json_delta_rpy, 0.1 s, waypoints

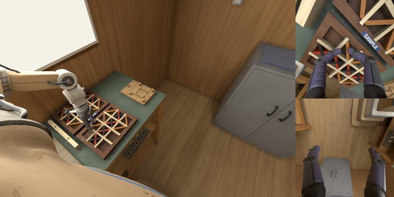R 264 -374 343, 0 0 -100, 0 100 0, 126, tips 0 -74 146, 0 74 147. L 236 495 52, -3 -3 -100, 74 67 -4, 16, tips 0 16 146, 0 -16 146. Base. Head 31 49. Camera 81 42 692, 56 34 -75, 52 -85 0

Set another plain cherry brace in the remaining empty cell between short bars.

{"right": {"position": {"x": -0.2, "y": -0.1, "z": 0.1}, "rotation": {"roll": 0.0, "pitch": -0.1, "yaw": 0.0}}, "left": {"position": {"x": -37.2, "y": 7.7, "z": 7.5}, "rotation": {"roll": -0.1, "pitch": 0.0, "yaw": 1.1}, "thumb": {"thumb_x": 0.0, "thumb_y": 0.8, "thumb_z": 0.3}, "index": {"index_x": 0.0, "index_y": 0.3, "index_z": 0.0}}, "base": {"forward": 0.5, "left": 0.0, "turn_left": -0.1}, "head": {"pan": -0.6, "tilt": 0.0}}
